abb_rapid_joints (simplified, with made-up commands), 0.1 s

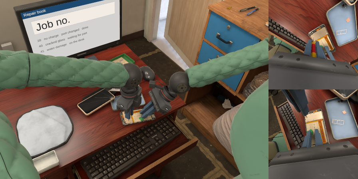R joints 83 64 -115 123 84 -24 -21, 607 -193 21, 19 65 -74, 96 -28 0, 13. L joints 95 14 -115 108 88 -65 -58, 612 -123 57, -2 -1 -100, 47 -88 0, 13. Torso joints 650. Base. Camera 95 211 824, 58 -40 -71, -53 -85 4
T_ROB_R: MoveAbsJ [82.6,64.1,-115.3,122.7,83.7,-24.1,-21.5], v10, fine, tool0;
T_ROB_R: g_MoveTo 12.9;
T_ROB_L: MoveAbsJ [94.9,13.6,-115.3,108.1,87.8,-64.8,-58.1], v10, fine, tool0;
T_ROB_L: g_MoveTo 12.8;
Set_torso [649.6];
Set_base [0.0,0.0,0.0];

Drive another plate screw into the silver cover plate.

T_ROB_R: MoveAbsJ [82.5,63.8,-115.4,122.6,83.2,-24.4,-20.9], v30, fine, tool0;
T_ROB_R: g_MoveTo 13.0;
T_ROB_L: MoveAbsJ [95.1,13.9,-115.0,108.4,87.5,-64.7,-29.9], v20, fine, tool0;
T_ROB_L: g_MoveTo 0.0;
Set_torso [646.7];
Set_base [-0.1,0.1,0.0];
